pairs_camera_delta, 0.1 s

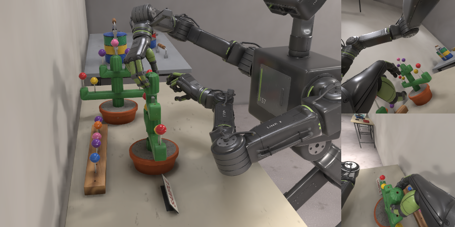R -62 -100 1116, 35 92 19, -53 36 -77, 42, tips 15 17 125, 23 74 126, 6 73 125, -10 42 58, -21 41 53. L 13 -87 1349, -66 23 72, 39 92 6, 49, tips 15 -15 124, 24 -79 125, 7 -79 126, -10 -40 66, -21 -39 60. Base. Camera 640, 0 -92 -40

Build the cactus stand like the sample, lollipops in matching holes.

R: position x=+5 y=+8 z=-1 rotation rx=+0.0 ry=+0.1 rz=-0.1 grip=-15 thumb thumb_x=+0 thumb_y=+7 thumb_z=-1 index index_x=+0 index_y=-3 index_z=+0 middle middle_x=+0 middle_y=-3 middle_z=-1 ring ring_x=+0 ring_y=+0 ring_z=-1 little little_x=+0 little_y=+0 little_z=+0 | L: position x=+0 y=+0 z=+0 grip=+1 thumb thumb_x=+0 thumb_y=+0 thumb_z=+0 middle middle_x=+0 middle_y=+0 middle_z=+0 ring ring_x=+0 ring_y=-1 ring_z=+0 little little_x=+0 little_y=+0 little_z=+0 | base forward=+0 left=+0 turn_left=+0.0
